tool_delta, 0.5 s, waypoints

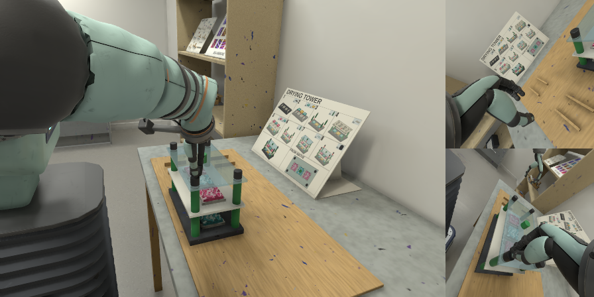R -50 264 531, 0 100 0, 10 0 100, 0, tips 13 37 104, 20 42 106, 5 42 105. L -156 239 959, 1 100 0, -98 1 -19, 37, tips 12 -14 104, 20 -64 105, 5 -64 105. Base. Camera 450, 1 37 93, 100 -3 0

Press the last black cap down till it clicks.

R499499491500500500501t500505498i498495498m500497499 L500500500499500502501t500500500i500500500m500500500 B500500500
